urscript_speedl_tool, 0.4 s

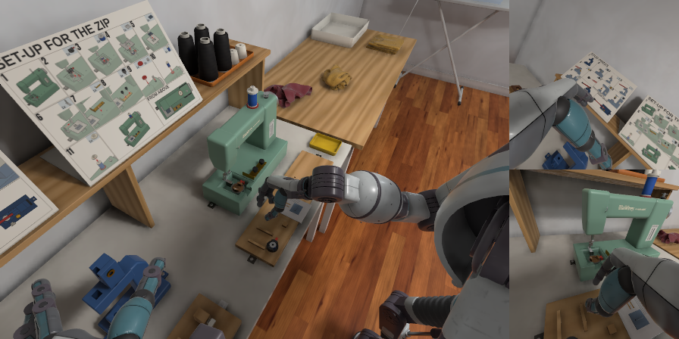R 44 762 561, -39 91 -17, -42 -1 91, 19, tips 22 32 154, 23 88 155, 9 54 93. L -201 395 168, -33 32 89, 95 9 31, 119, tips 21 13 152, 30 -130 154, 6 -130 154. Base. Camera 850, 1 72 69, 100 -1 0

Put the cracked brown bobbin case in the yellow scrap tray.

speedl(in_tool([-0.003, 0.057, -0.024, -0.14, -0.10, 0.43]), a=5) # right
rq_move(233) # right
set_thumb([0.000, 0.002, -0.002]) # right
set_index([0.000, -0.012, -0.002]) # right
set_middle([0.000, 0.000, 0.000]) # right
speedl(in_tool([0.000, 0.000, 0.000, 0.00, 0.00, 0.00]), a=5) # left
rq_move(0) # left
set_thumb([0.000, 0.000, 0.000]) # left
set_index([0.000, 0.000, 0.000]) # left
set_middle([0.000, 0.000, 0.000]) # left
set_base([0.000, 0.000, 0.000])
